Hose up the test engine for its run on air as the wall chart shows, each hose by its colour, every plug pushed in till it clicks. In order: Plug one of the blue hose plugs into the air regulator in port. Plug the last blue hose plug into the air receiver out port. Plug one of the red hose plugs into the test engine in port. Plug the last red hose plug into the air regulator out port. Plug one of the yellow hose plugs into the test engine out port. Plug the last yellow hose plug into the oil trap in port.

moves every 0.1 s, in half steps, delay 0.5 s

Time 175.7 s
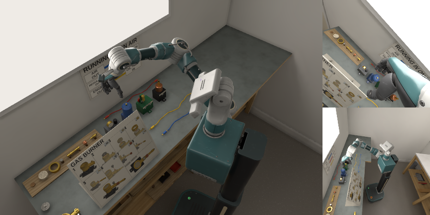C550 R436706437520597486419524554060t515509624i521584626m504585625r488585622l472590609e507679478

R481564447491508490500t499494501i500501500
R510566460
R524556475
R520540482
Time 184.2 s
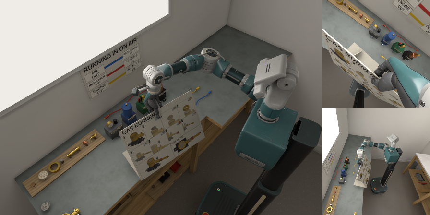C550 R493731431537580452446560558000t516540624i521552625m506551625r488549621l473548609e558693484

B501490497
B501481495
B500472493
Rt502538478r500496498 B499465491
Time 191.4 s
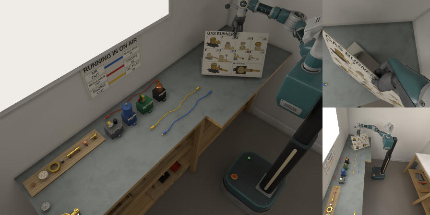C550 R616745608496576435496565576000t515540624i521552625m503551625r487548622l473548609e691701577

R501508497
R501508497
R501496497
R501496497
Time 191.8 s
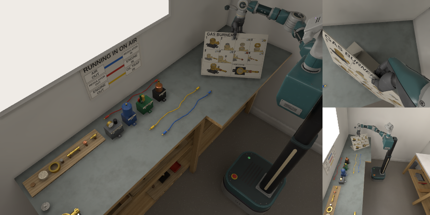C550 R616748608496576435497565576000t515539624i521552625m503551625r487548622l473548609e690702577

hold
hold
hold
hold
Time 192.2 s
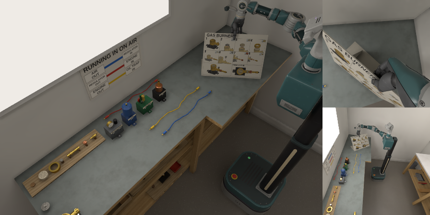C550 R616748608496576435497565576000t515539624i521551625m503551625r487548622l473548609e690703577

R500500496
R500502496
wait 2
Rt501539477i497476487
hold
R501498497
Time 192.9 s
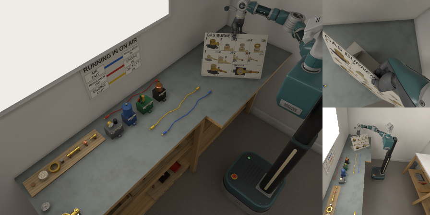C550 R616749608496575435497565576000t515539624i521551625m503550625r487548622l473548609e690703577

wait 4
R501498497
hold
hold
hold
R500498496500500500500t500531485i498481491m501496498r501496499
R500500496t499511496i499493497m500499499r500499500
R501502497t500499500i500501500m500501500r500501500
Rt500499500m500501500l500502500
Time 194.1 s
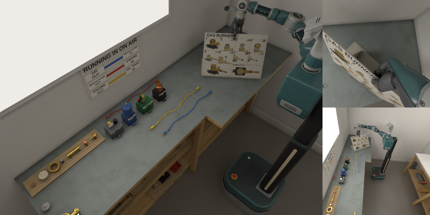C550 R616748609496575434497565576000t515539624i521551625m503550625r487548622l473548609e690703577

Rt500499499i501502500m500502500r500503500l500503500
Rt500500499i500503500m500503500r500503500l500503500
Rt500497499i500507500m500508500r500507500l499507500
Rt500490500i500512500m500513500r500513500l499515501
Rt500484500i500516500m500514500r500516500l499519501
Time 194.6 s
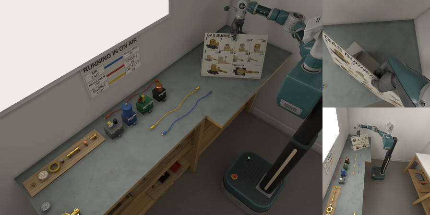C550 R616749608496575435497565576001t515535625i521552625m503551625r487549622l473548609e690703577

Ri500515500m501515500r500518500l500518500
Rt500493500l501512500
Rl501507500
hold
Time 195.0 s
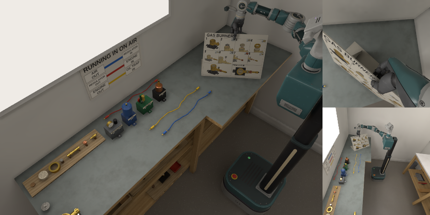C550 R616749609496575434497566575013t515531624i521559625m503560625r487556622l472557609e690703577

hold
Rt500501500
hold
R501498497
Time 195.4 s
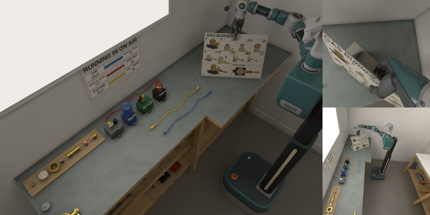C550 R616749609496575434497566575040t515519624i521574625m504574625r487574622l473576610e690703577

R501496497
R499494498
R500484504
R503472512
R503456519
R503444527
R504436528
R504432526
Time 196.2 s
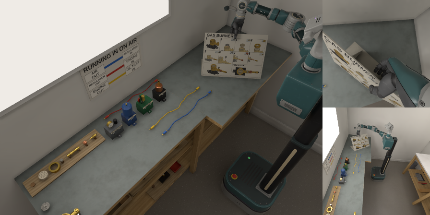C550 R616748609496575434497566575040t515519624i521574625m504574625r487574622l473577610e689702577

R501440513
R501452502
R501472497
hold
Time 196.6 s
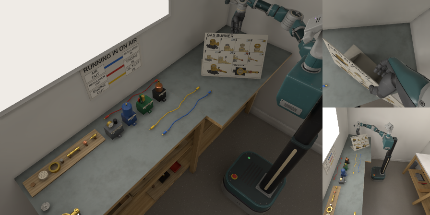C550 R616737616496575434497566575040t515519624i521574625m504574625r487574622l473577610e684697576

hold
hold
hold
hold
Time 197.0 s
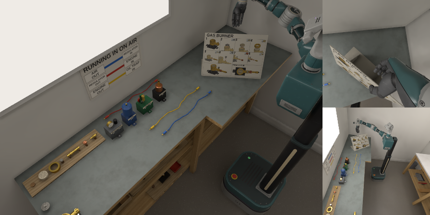C550 R616726618496576435498565576040t515519624i521574625m504574625r487574622l473577610e680692575

B500503500
B501509500
B501517500
B502523500
B502530500
B503536500
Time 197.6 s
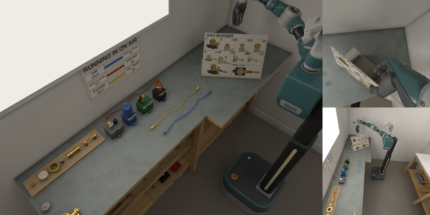C550 R616727618496576435498565576040t515519624i521574625m504574625r487574622l473577610e679692575

B503542500
B504547500
B504552500
B505556500
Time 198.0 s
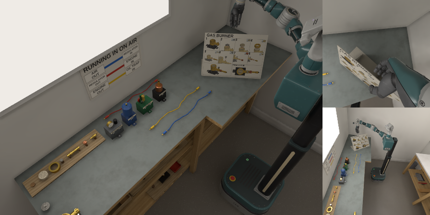C550 R611727613496576435498565576040t515519624i521574625m504574625r487574622l473577610e675692571

B505560500
B505564500
B505568500
B506570500
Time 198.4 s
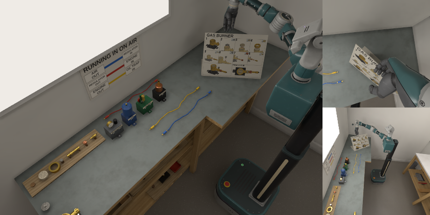C550 R597727601496576435498565576040t515519624i521574625m504574625r487574622l473577610e662692560

B506572499
B506574500
B506575500
B506575500
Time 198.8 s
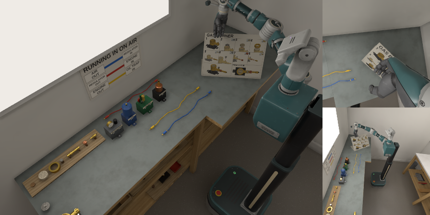C550 R575727581496576435498565576040t515519624i521574625m504574625r487574622l473577610e638692538

B506574499
B506573500
B506571500
B506569500
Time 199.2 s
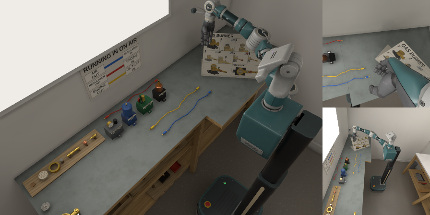C550 R552727559496576435498565576040t515519624i521574625m504574625r487574622l473577610e615692516

B505566500
B505562500
B505558500
B505554499
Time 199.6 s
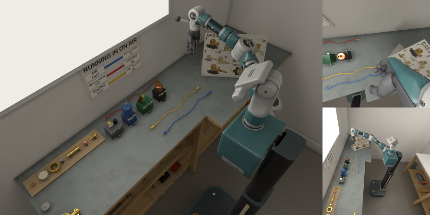C550 R529727538496576435498565576040t515519624i521574625m504574625r487574622l473577610e592692495

B504550500
B503545500
R501498494 B503539500
B503532500
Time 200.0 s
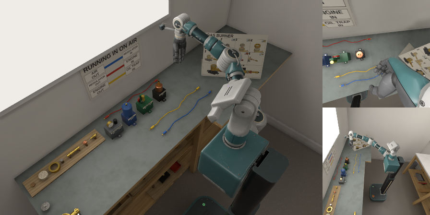C550 R509726520496576435498565576040t515519624i521574625m504574625r487574622l473577610e572692477

B502526500
B501519500
B501513499
hold
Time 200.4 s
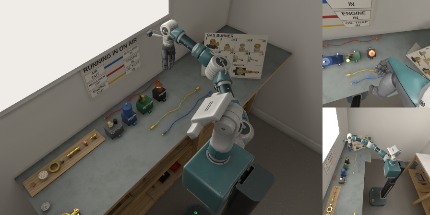C550 R495727508496576435498565576040t515519624i521574625m504574625r487574622l473577610e560692467

hold
hold
hold
hold
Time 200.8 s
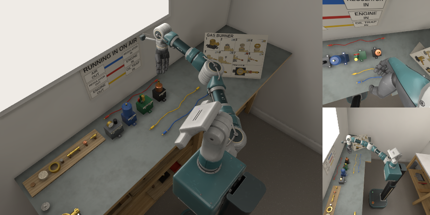C550 R488727502496576435498565576040t515519624i521574625m504574625r487574622l473577610e552692459

R498498494m500500501
Rt500498501i500503501m500498500
Rt499490502i498511502m500488494r501492496l500497499
Rt500479501i496522501m501476476r502473482l503480494
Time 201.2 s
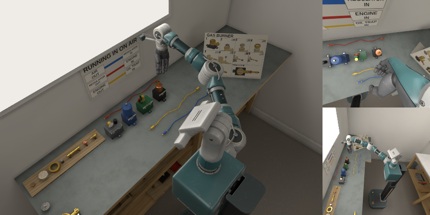C550 R488727502496575435498565576040t515519624i521574625m504574625r487574622l473577610e551692458

Rt500474499i495525498m502472460r502467461l506467479
Rt500479497i496519496m501484461r502477456l506468458
Rm501494476r501493467l505485459
Rr500500484l501497478
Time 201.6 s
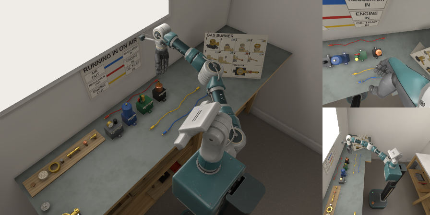C550 R488727501496576435498565576043t515516625i521579626m504570623r487572621l473576609e551692458

Rm500500496r500500495l500501491
Rm500500498r500500498l500501497
Rr500500498l500500497
R500500493t500507501i499492502
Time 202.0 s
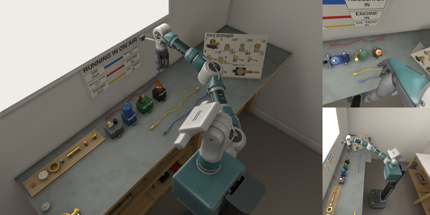C550 R488727501496576435498565576069t515490623i516605624m506544578r490540573l479538569e551692458

R496520483507494503500t500513501i499485502
R494544473515486505500t501514500i500483496
R494564461520480509500t500512494i500487492
R492574455522478512500t500512487i501489485
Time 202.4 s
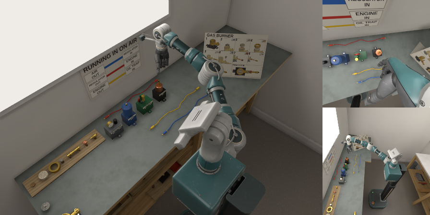C550 R488727502496576435498565576071t515488623i515606623m506543575r490540567l479540560e551692458

R490580452522476516500t500511484i501489487
R489582453522474516500t501510488i502490491
R489582453522474516500t501512494i501490497
R489582453522474516500t501511498i500495500
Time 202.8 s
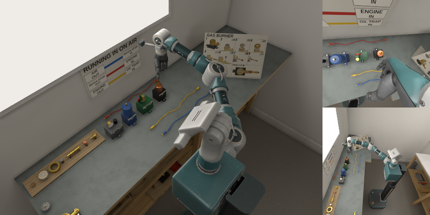C550 R487736497499581441489558580045t515504623i515586621m506543575r490540566l479539560e559697459

R490582452521476518500t501504499i501495500
R491582453521476518500
R491584453522474516500t500499500
R491584453522474516500i500499500
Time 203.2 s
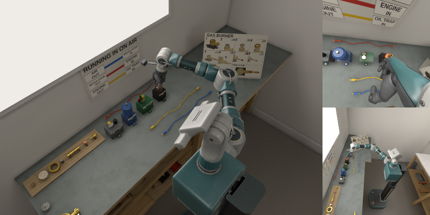C550 R485751489499588453470544584027t516517607i517574608m506543575r490540566l479539560e570704459

R491584453521474518500t500503500
R492584455519476519500t500501500i500498500
R493584459516478518500t501505499i501493498m500500498r500501498l500500498e512526492
R496580467512480516500t500501500i500499500m501500500r500501500l500500499
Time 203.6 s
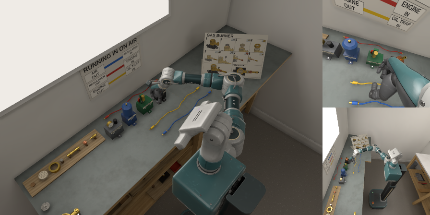C550 R483772479495595469447524581017t517523606i518568608m506543575r490540566l479539560e581712457

R497568481506488510500t500501500i499502500l500500501
R499552491503496505500m500500501r500500501l500500501
R500528496
R501510497
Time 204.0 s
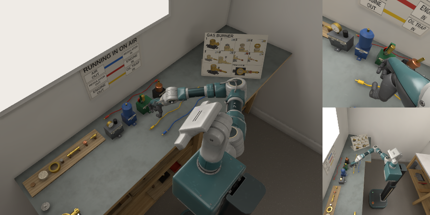C550 R481790470487597480431505572013t517526606i518565607m506543574r490540566l479539559e585719455

hold
hold
hold
hold
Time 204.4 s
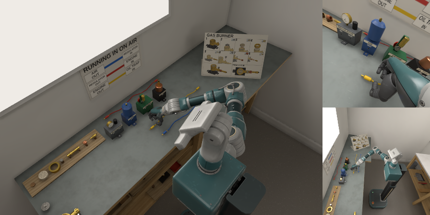C550 R480801467483597482426500568013t517527606i517567607m506543574r490540566l478539560e584723454

hold
R500498500
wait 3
R500500496
R497504495
R496508493
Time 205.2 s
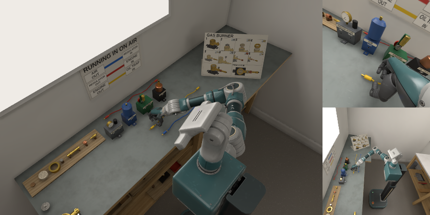C550 R480801468483597482427500568013t517527606i517567607m506543574r490540566l478539560e584723454

R494508494
R494508494
R493508493
R493508493
R494508494
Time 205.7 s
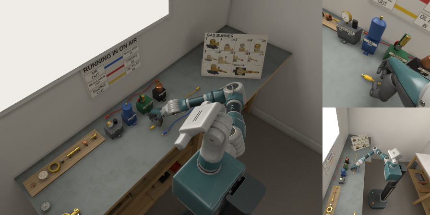C550 R480802467483597482426500568013t517527606i517567607m506543574r490540566l478539560e583724454

R497510495
R497510495
R497510495
R497510495
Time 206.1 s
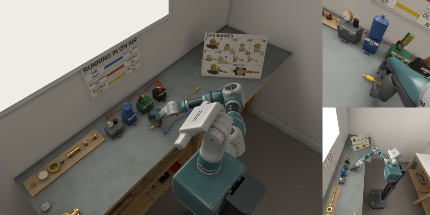C550 R478804467483597482426500568013t517527606i517567607m506543574r490540566l478539560e582725454

R498510497
R498510497
R500510496
R501510497
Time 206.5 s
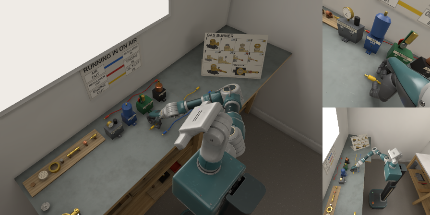C550 R477807466483597482427500568013t517527606i517567607m506543574r490540566l478539560e580727454

R501510497
R501498497
Rt500500501
Rt500500501
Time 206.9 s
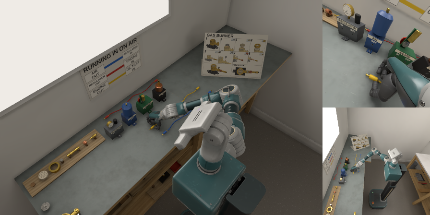C550 R477809466483597482426500568013t517527606i517567607m506543574r490540566l478539560e580728454

hold
hold
hold
R502500499
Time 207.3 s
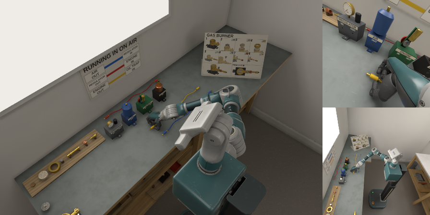C550 R477809466483597482426500568013t517527606i517567607m506543574r490540566l478539560e580728454

R502502499
hold
Rt500499501
hold
Rt499499501
Rt499502500i500498500
Rt500505500i501496500
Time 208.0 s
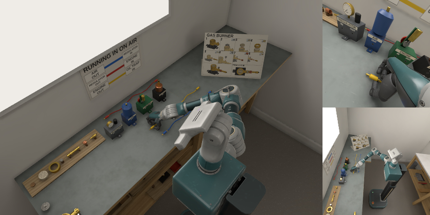C550 R477809466483597482426500568013t518527606i517567607m506543574r490540566l478539560e580728454

Ri501496500
Ri501495500
Ri500496500
Ri500496500
Rt499502500i500496500
Rt499503500i500495500
Rt499504500i500495500
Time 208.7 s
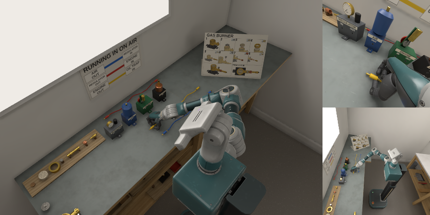C550 R477809466483597482426500568008t518530606i518564607m506543574r490540566l478539560e580728454

Rt500503498i501497498
Rt501512494i502489493m500500497r500500497l501500498
R500504496t502520488i504482487
Rt503521487i505481486m500500497r500500497l501501497
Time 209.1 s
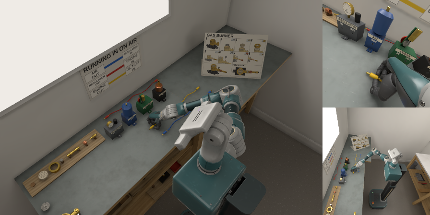C550 R477810466483597482426500568003t518533606i518559608m506543574r490540566l478539560e580728454

Rt503522488i504480487m500500497r500500497
Rt503521488m500500497l501500498
Rm500500497r500500497l500500498
Rt503521487i504480486m500500497l500500498
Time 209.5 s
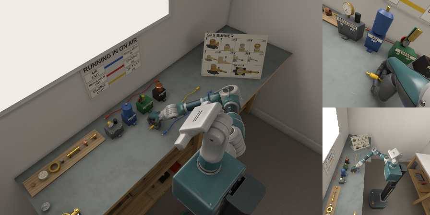C550 R477810466483597482426500568000t518535605i519557607m506543572r490540564l479539559e580729454

Rm500500497r500501497l500500498
hold
Rm500500497r500501497l500501498
hold
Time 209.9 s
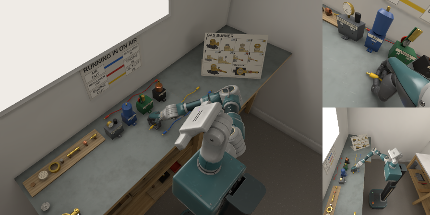C550 R477810466483597482427500568000t518536605i519556607m506543569r490540561l479540556e580729454

R501498497t503520488i504481487m500501498r500501498l500501498
R501490502t503518490i504483489l500501499
R505482508t502516491i503484490m500502499r499501499l500501499
R518482529t502512494i503488493m500501499r499501499l500501499
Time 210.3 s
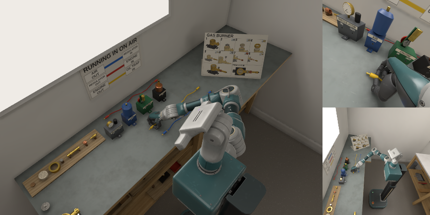C550 R477810466483597482427500568000t518536605i519556607m506543565r490541558l479540553e580729454

R532492546t501507497i501492496m500501498
R539498558t501506497i501493496m500500499r500501499
R542498561
R542498561m500500501r500501500
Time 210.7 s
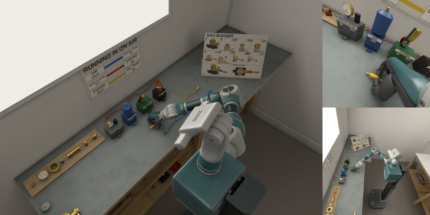C550 R477809467483597482427500568000t518536605i519556607m506544563r490542556l478541551e580728454

R542498561i501493496
R537498554
R530500547
R520510528t501506497
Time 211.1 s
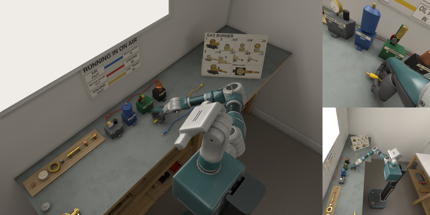C550 R485807479483597482426500568001t518535606i518557608m506545561r490543555l478542550e584723454

R508514509
R501512497
hold
R501500494
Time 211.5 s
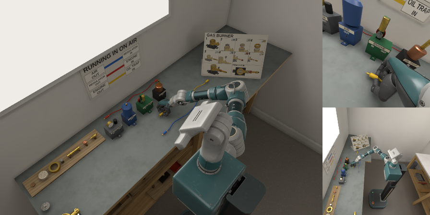C550 R493807492483597482427500568001t518535606i518557608m506545562r490543555l478542550e586721454

hold
Rt501505498i501495497
Rt500502499i500498499
R500498496t500499500i500501500
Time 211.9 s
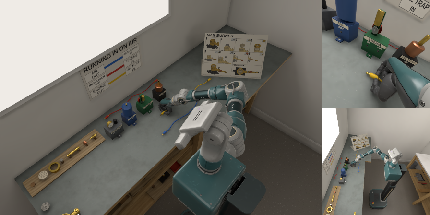C550 R494810494483597482427500568001t518535606i518557608m506545562r490543555l478542550e585722454

Rt500498500
Rt500497500i500501500
Ri500502500
Rt500494502i499507500m500499502r500499501l500499501
Rt499494501i498510500m500498506r500497503l501497503
